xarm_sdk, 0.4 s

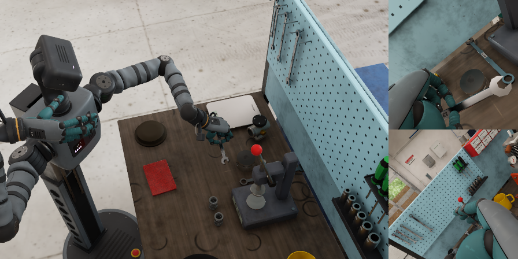R 258 -93 637, 6 98 -18, 100 -7 -4, 96, tips 15 -12 123, 21 106 124, 4 106 125, -13 107 122, -28 104 102. L 471 341 133, 7 3 -100, -74 -67 -7, 2, tips 17 -34 107, 19 -56 108, 7 -45 63, -10 -43 56, -22 -41 51. Camera 921 -593 1481, -33 54 -77, 86 50 -2
right.set_servo_cartesian([258.5, -93.5, 636.5, -166.0, -79.5, 72.2])
right.set_gripper_position(850)
right.move_thumb(14.9, -12.0, 123.1)
right.move_index(21.1, 105.6, 124.2)
right.move_middle(3.9, 106.3, 125.3)
right.move_ring(-12.6, 106.7, 121.6)
right.move_little(-28.2, 104.3, 102.2)
left.set_servo_cartesian([471.4, 340.6, 132.9, -175.9, -1.3, -47.8])
left.set_gripper_position(13)
left.move_thumb(17.4, -33.8, 106.8)
left.move_index(18.8, -55.7, 107.5)
left.move_middle(6.7, -45.0, 62.7)
left.move_ring(-9.8, -42.6, 56.2)
left.move_little(-21.8, -41.3, 51.2)

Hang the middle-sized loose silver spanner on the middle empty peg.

left.set_servo_cartesian([489.9, 369.3, 196.6, -170.5, 13.4, -55.8])
left.set_gripper_position(0)
left.move_thumb(17.6, -39.9, 103.5)
left.move_index(18.8, -51.3, 105.3)
left.move_middle(6.7, -45.2, 63.4)
left.move_ring(-9.9, -43.0, 56.5)
left.move_little(-21.2, -41.5, 51.8)
